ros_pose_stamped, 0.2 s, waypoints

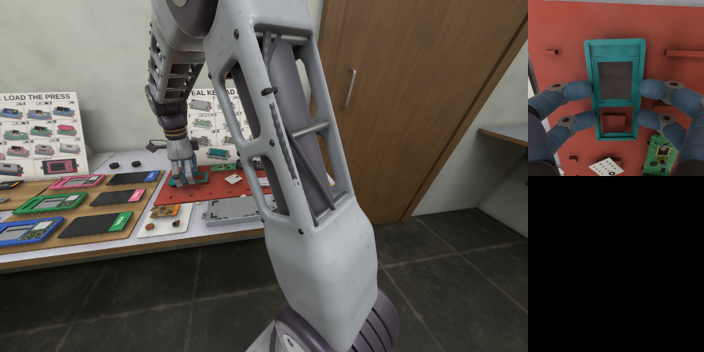R 853 1 26, 0 0 -100, 88 -47 0, 46, tips 18 -31 132, 18 31 132, -18 31 132, -18 -31 132. Base. Head -41 34. Camera 313 132 368, 63 -54 -56, -66 -76 0
pose: {position: {x: 0.8528, y: 0.0015, z: 0.0258}, orientation: {x: -0.857, y: -0.516, z: 0.001, w: 0.000}}
gripper: {position: 0.0458}
thumb: {thumb_x: 0.0184, thumb_y: -0.0311, thumb_z: 0.1319}
index: {index_x: 0.0184, index_y: 0.0307, index_z: 0.1320}
middle: {middle_x: -0.0184, middle_y: 0.0306, middle_z: 0.1320}
ring: {ring_x: -0.0184, ring_y: -0.0306, ring_z: 0.1318}
base: {forward: 0.0000, left: 0.0000, turn_left: 0.000}
head: {pan: -0.714, tilt: 0.592}

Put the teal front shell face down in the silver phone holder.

pose: {position: {x: 0.8479, y: 0.0004, z: 0.0338}, orientation: {x: -0.841, y: -0.541, z: 0.001, w: 0.000}}
gripper: {position: 0.0312}
thumb: {thumb_x: 0.0184, thumb_y: -0.0231, thumb_z: 0.1289}
index: {index_x: 0.0184, index_y: 0.0187, index_z: 0.1280}
middle: {middle_x: -0.0184, middle_y: 0.0195, middle_z: 0.1280}
ring: {ring_x: -0.0184, ring_y: -0.0196, ring_z: 0.1278}
